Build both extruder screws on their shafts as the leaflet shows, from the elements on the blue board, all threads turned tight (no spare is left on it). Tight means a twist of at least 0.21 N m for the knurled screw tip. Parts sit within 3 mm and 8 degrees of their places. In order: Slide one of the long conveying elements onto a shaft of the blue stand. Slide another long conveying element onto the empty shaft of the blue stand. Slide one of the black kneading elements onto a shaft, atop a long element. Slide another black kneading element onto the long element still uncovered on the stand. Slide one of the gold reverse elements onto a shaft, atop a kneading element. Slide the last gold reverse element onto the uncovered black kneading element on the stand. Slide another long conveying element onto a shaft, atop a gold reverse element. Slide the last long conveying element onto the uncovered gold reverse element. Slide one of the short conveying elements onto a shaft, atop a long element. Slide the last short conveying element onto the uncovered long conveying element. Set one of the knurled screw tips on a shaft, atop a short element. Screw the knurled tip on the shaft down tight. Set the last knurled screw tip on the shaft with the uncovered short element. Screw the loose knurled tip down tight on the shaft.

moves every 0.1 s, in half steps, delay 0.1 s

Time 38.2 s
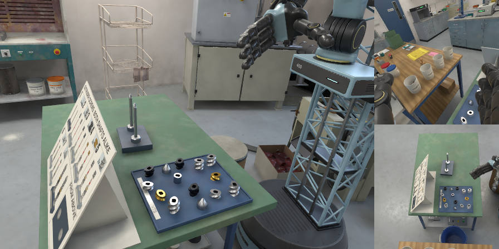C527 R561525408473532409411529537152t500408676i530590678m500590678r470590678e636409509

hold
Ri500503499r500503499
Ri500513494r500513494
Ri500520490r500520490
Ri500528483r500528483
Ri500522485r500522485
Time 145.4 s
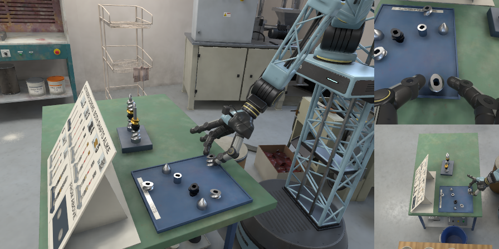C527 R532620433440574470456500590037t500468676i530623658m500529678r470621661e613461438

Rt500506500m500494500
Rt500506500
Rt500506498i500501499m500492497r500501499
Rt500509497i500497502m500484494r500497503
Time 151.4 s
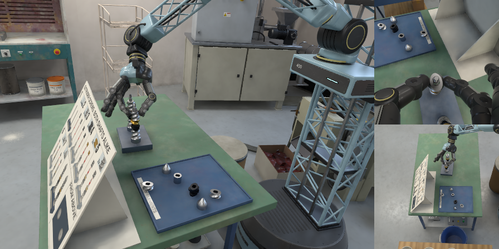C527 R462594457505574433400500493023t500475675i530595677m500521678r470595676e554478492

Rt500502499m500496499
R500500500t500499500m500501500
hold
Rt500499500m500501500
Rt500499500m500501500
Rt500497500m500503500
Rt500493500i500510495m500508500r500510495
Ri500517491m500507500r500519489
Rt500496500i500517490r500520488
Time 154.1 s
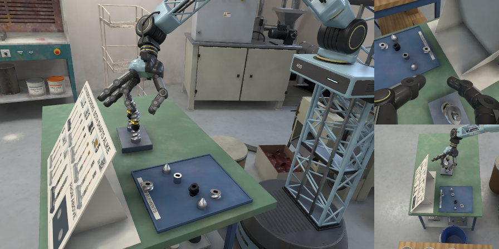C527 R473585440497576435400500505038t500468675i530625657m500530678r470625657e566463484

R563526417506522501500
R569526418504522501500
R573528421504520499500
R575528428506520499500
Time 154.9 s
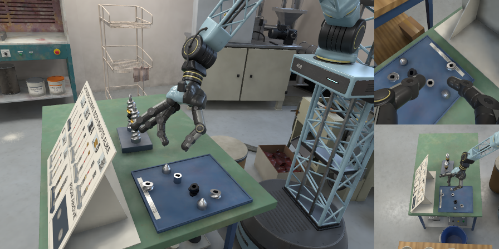C527 R503596410479580444406500535038t500468675i530625657m500530678r470625657e588452465

R593528448504520499500
R592530450504520499500e561492451
R587532455505520497500e565502444
R571536462504518499500e557512444
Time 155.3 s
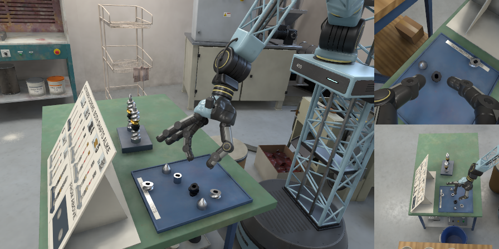C527 R521602400472581449412500548038t500468675i530625657m500530678r470625657e600449457

R555538470504514499500e545518449
R533536483e529522458
R516528492
R504516499
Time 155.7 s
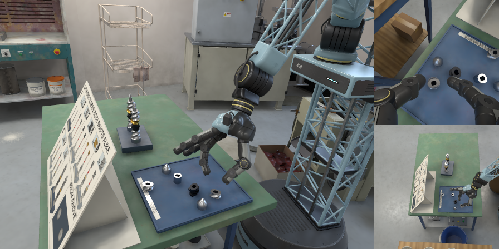C527 R531609395469583454417499555038t500468675i530625657m500530678r470625657e609453447

R500506500
hold
hold
hold
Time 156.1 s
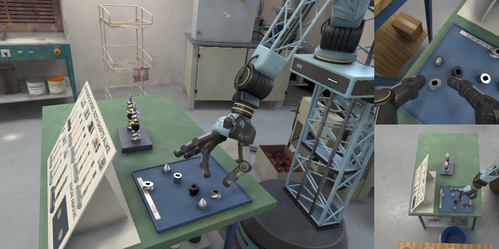C527 R531611395469583454416499555038t500468675i530625657m500530678r470625657e609455445

R502512500
R502528499498502500500
R502542499
R502544500
R501538502
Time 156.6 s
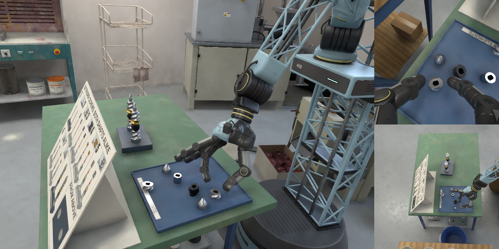C527 R532616394469583453417500555038t500468675i530625657m500530678r470625657e609458442

R500532502t500501500m500498500e501530478
R500524500t500504500m500495500e502524482
R500518500e501518488
R500508500t500504500m500495500e499508494
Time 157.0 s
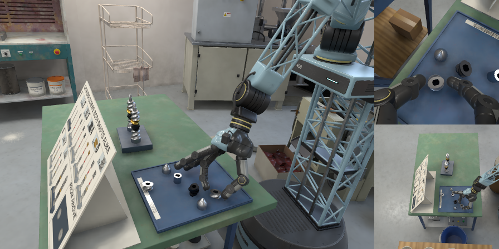C527 R532623394469583453417500555036t500469675i530625657m500528678r470625657e608465438

Rt500504500m500496500e499504498
Rt500504500
Rt500504500m500499500
Rt500503499i500499501m500494498r500499501
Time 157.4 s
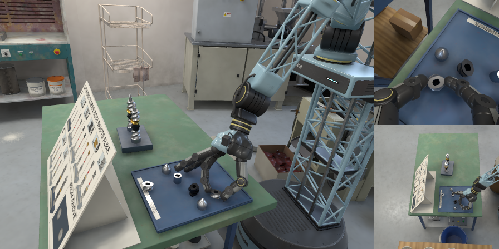C527 R532624394469582453417500555028t500472676i530625657m500524678r470625657e608465437

Rt500510497i500495505m500482494r500495504
Rt500517493i500493506m500472488r500493506
R498494501t500518493i500493506r500493506
R498478501t500518494i500492506m500476490r500492506
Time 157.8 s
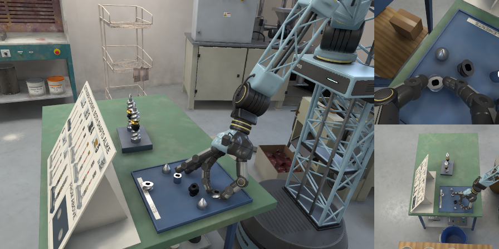C527 R532624394469582453417500555024t500473675i530620661m500520677r470620661e608465437

R494456509500502500500t500514496i500492506m500480493r500492506e505464524
R484440525500508500500t500508498i500492506m500488496r500492506e504450536
R466438545502514500500t500507498i500492505m500491497r500492505e497448545
R452444562500520500500t500506498i500492505r500492505e491454547
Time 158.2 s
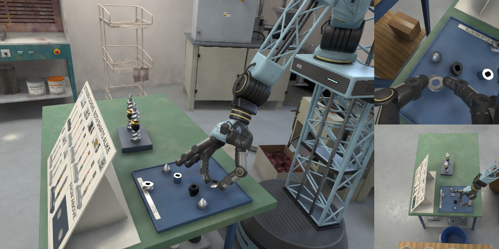C527 R530615397467582454419500559025t500473675i530611668m500521678r470611668e609459442

R443452573500524500500t500507498i500493504r500493504e485462546
R441460581500528500500t500506498i500493504r500493504e481468543
R440462580500528500500t500508498i500494503m500488496r500494503e482472541
R440462580500526500500t500506498i500495502m500491497r500495502e481474543
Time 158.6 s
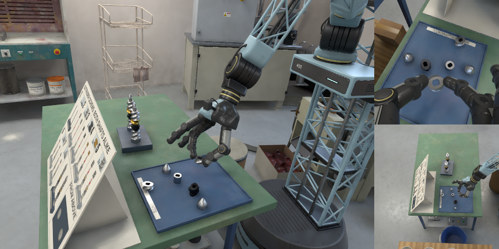C527 R518605412459582461430500572025t500473675i530602673m500522678r470602673e606451451

R440464580502526500500t500507498i500496502m500489496r500496502e479474544
R440464580500526500500t500506498i500496502m500491497r500496502e476474550
R438464580500526500500i500496502r500496502e468472562
R438464580500526500500i500497501e468474566
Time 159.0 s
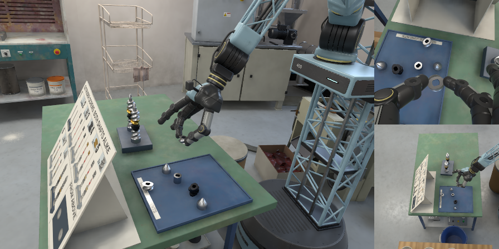C527 R505598429453582468444500583025t500473675i530597676m500522678r470597676e601445460

R438462580502528500500t500507498m500489496e469474571
R440464578502526500500t500506498m500490497e469476571
R440464578500526500500t500507498m500489496e471480567
R440464580500526500500t500506498m500490497e474484564
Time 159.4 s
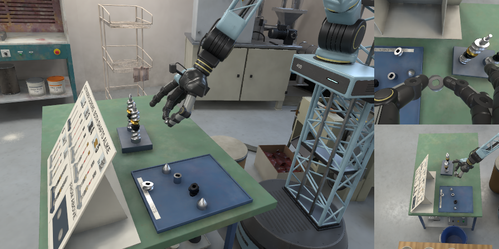C527 R492591445448583478461500592025t500473675i530594677m500522678r470595677e594440474

R438462578500526500500e477486562
R440462578500526500500
R438464578500526500500
R439466576500526500500e477496552
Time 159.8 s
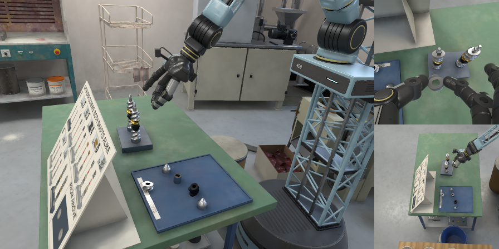C527 R479583461445583488479500598025t500473675i530594676m500522678r470594677e589437486

R440472570500524500500e476500548
R446480561500520500500
R457492541500514500500
R465502525502508500500
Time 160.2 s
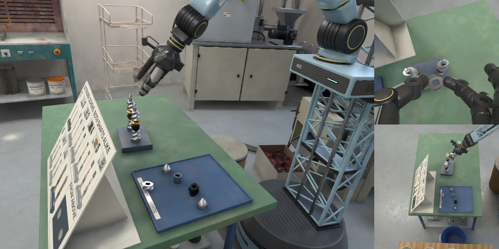C527 R468578475444583497494500600025t500473675i530594676m500522678r470594677e584437496

R477506511500504500500
hold
hold
R502500500
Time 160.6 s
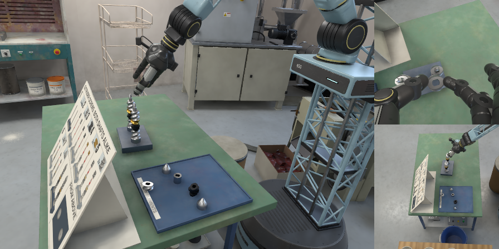C527 R464579477444583498497500600025t500473675i530594676m500522678r470594677e581440498

hold
R498500501
R483496502
R470496503500498500500
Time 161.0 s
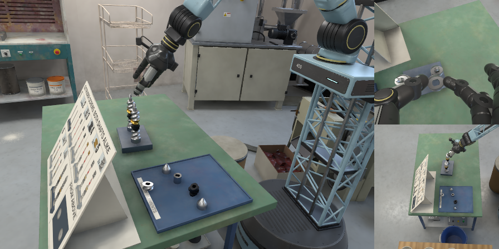C527 R463579477444583498497500600025t500473675i530594676m500522678r470594677e581440498

R464498504
R469500501
R480504499500498502500
R487508501
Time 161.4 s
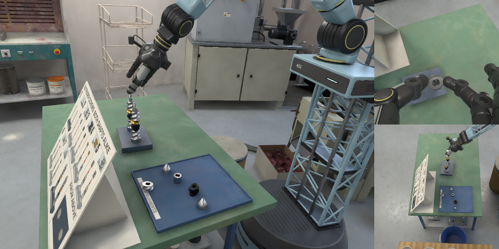C527 R457579477444583498496500600025t500473675i530594676m500522678r470594677e577442502

R496512501
R500512502
R502514500
R500516500
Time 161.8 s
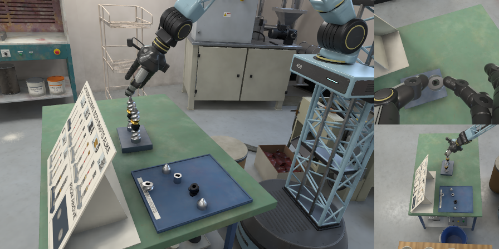C527 R456581477444583497496500600025t500473675i530594676m500522678r470594677e575444501

R500518500
R500520500
R500520500
R500518500
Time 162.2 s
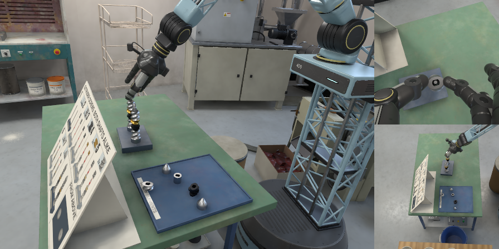C527 R456585477444583497496500600025t500473675i530594676m500522678r470594677e574446499

R500516500
R502514500
hold
Rt500505499m500493498
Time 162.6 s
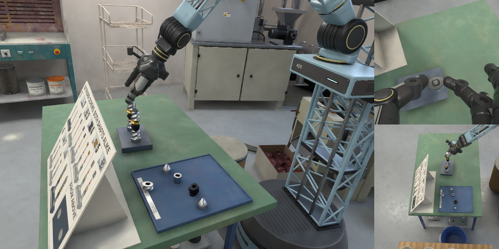C527 R456588477443582497496500600025t500473675i530594676m500522678r470594677e573448497

Rt500502500m500498500
R500500500t500499500m500501500
hold
Rt500499500m500501500
Rt500499500
R502500500t500497500m500503500
Rt500493500i500510495m500508500r500510495
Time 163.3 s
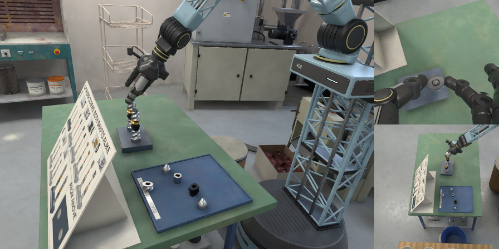C527 R456588477444583497496500600029t500471676i530594676m500524678r470594677e573448497

Ri500517491m500507500r500517491
Rt500497500i500517491r500521487
Ri500516489r500519487
Rt500501500i500514489r500513490
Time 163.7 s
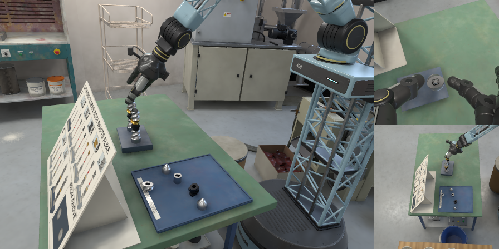C527 R456588477444583497496500600042t500466676i530611668m500531678r470612667e573448496

Ri500511491r500509493
Ri500508494
Rr500504496
Rr500503497
Rr500503497
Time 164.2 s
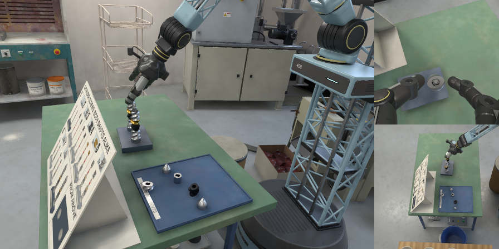C527 R456588477444583497496500600042t500466676i530625657m500531678r470622659e573448496

Rr500504496
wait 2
R516494502t500501500m500499500
R535490498500498500500
R557490485500494502500
R572496468499488504500t500501500
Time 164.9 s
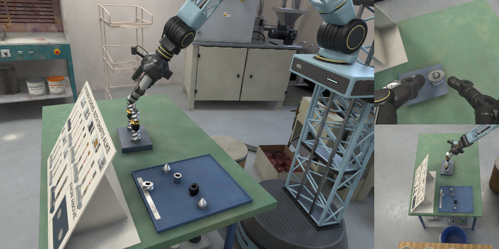C527 R460587477444582496495501600040t500467676i530625657m500530678r470622660e575446495

R576506450501484504500
R572512441501482504500
R570516433501480506500e546500427
R569522426499478506500e545506426
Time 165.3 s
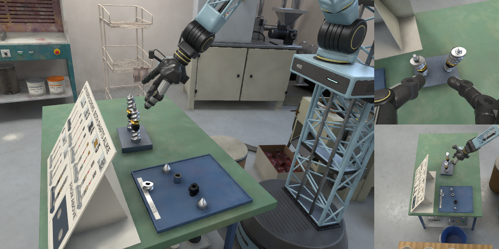C527 R475588467442581490483500599039t500468676i530625657m500530678r470622660e586442483

R565524419498478508500e543512424
R557526411498478508500e539518425
R543526406498478508500e531524431
R532526403499476506500e523530440
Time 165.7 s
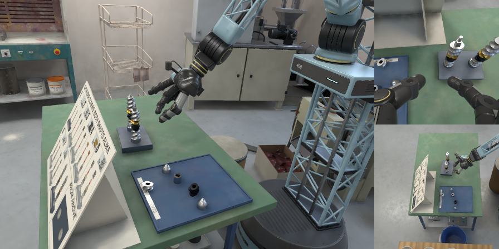C527 R488593450440577479468500595039t500468676i530625657m500530678r470622660e595444468

R516526399499476506500
R503526396497476505500
R488526396496478507500
R475524399496478507500e478546470
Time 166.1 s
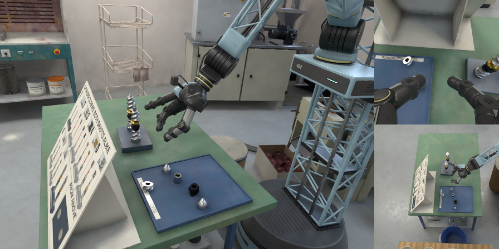C527 R491598428441575468452500588039t500468676i530625657m500530678r470622660e597451458

R471526400494476507500e471548476
R468526404495476505500e464550485
R470532419495480505500e464552487
R477534433495482505500e468550488
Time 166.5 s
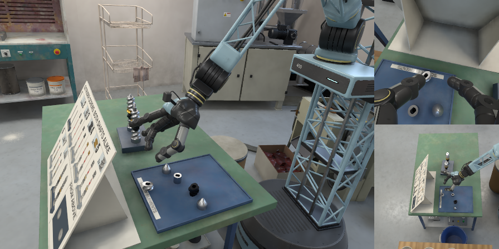C527 R485604408444571457439500579039t500468676i530625657m500530678r470622660e592460453

R486536455497488503500
R491532479
R496522493
hold
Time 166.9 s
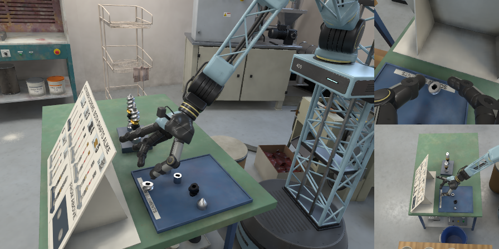C527 R483611400446570453434499575039t500468676i530625657m500530678r470622660e587469450

hold
hold
hold
R500514500
R502528500
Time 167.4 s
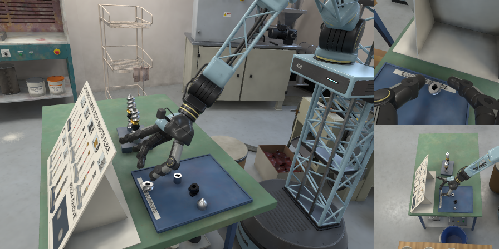C527 R483611399446569453434500575039t500468676i530625657m500530678r470622660e587470449

R502542499
R500542498
R500540500e496536481
R500532502t500501500m500498500r500503497e498530483
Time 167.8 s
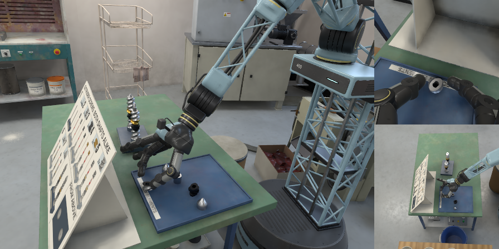C527 R483619399446570453434500575039t500468676i530625657m500530678r470622660e585476447

R501526502t500505500m500494500e499522487
R500516500e498516491
R500510500t500505500m500494500
Rt500505500m500496500
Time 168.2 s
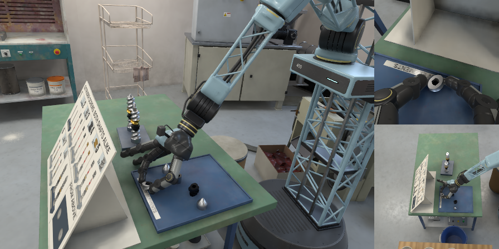C527 R483624399446569453434500575031t500471676i530625657m500525678r470621660e585481444

R500504500500500500500
Rt500507498i500499501m500489496r500502498
Rt500513495i500495504m500478491r500499501
Rt500516494i500491507m500474489r500495504
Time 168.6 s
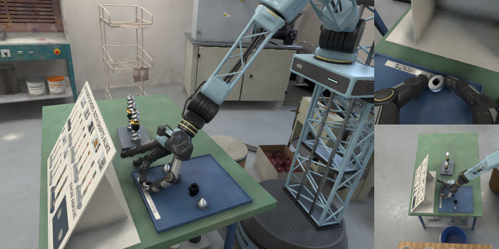C527 R483624399446569452434500575026t500473676i530624658m500522678r470620661e585481444

Rt500515495i500492506m500478491r500493506
R499494504i500492506r500492506
R499478504i500492505r500493505
R499456506500504500500i500492505m500479492r500494504
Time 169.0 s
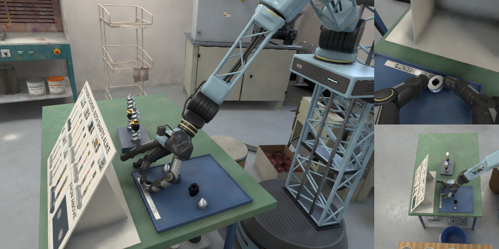C527 R483623399446569452434500575024t500473675i530614665m500521677r470612667e585481445

R498440516500512500500t500510497i500492505m500486495
R497434530500522500500t500506499i500492505m500492498e542450496
R496438542500532500500t500508498i500492505m500489497r500503498
R496442550500536500500t500509497i500492504m500486495
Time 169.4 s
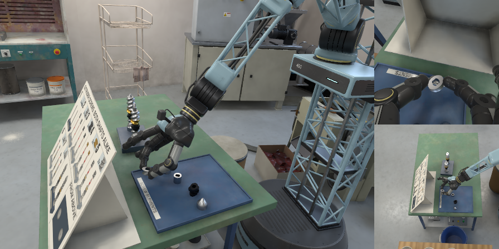C527 R483612404441569458442500581025t500473676i530604672m500522678r470604673e589472446

R493444556500538500500t500511496i500493504m500484494
R492448558502540500500i500494503m500483494
R492450558502540500500t500512496m500482493
R493450556501540502500t500512496m500481493
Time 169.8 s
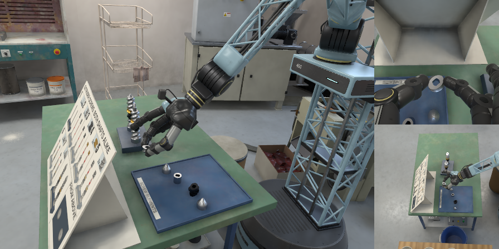C527 R481601415433570475465501594025t500474675i530596676m500522678r470605672e599465443

R492450560501540502500
R492450560502540500500
R490450559502540500500
R490452559502540500500
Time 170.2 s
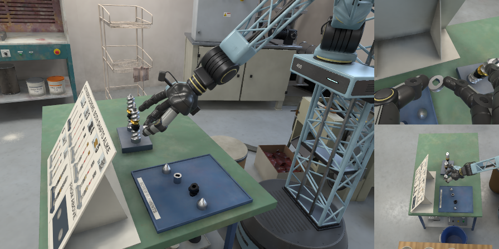C527 R479591427429570493492501600025t500474675i530595676m500522678r470605672e610462438

R490454559501540502500
R490456559501540502500
R489458561502540500500e525522473
R488466559502536500500e511522480
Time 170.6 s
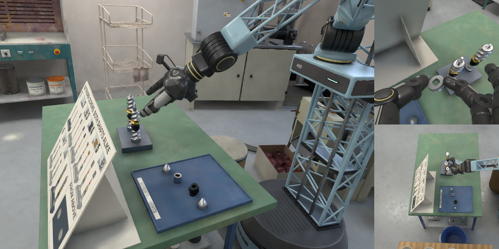C527 R477582440429569513519501598025t500474675i530595676m500522678r470605672e618464433

R483476553502532500500
R481492543502524500500
R481504528502514500500
R485510519t500510497m500485495
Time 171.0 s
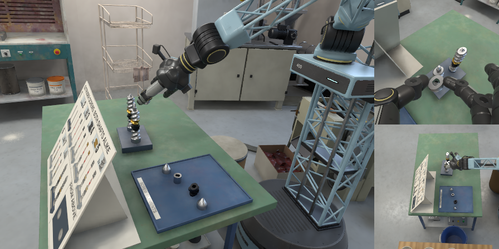C527 R474579450433570526537500593025t500474675i530595676m500522678r470605672e618467431

Rt500506498i500499500m500490497r500502498
Rt500505499m500492498r500503498
R500498498500502500500i500501499
Ri500502499
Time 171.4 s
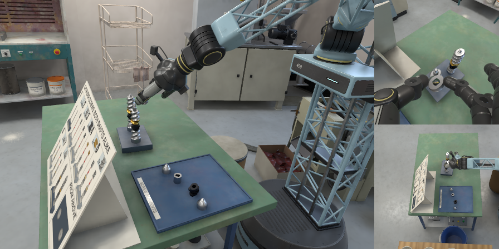C527 R473580452434569528539500592026t500474675i530594677m500522678r470604673e616470430

Ri500503499r500505497
R498500501
R488500507t500505499i500503499m500492498r500504497
R474500512r500503498
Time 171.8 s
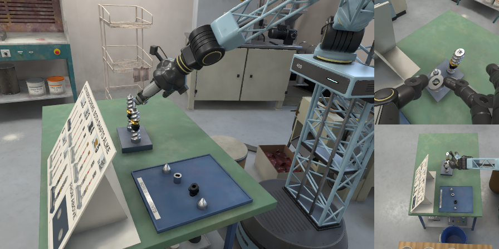C527 R472580452434569528539500592026t500473676i530597675m500522678r470608670e616470430

R468500515i500503498
R468500515t500504499m500493498r500500499
R477502511i500503498r500501499
R484504508i500504498m500494498
